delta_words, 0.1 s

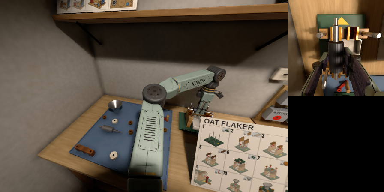R 366 427 477, 0 100 0, -29 0 -96, 35. Base. Camera 550, 0 56 83, 100 0 0

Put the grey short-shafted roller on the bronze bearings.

R down 3 tipaway 0 close 9 B500500500
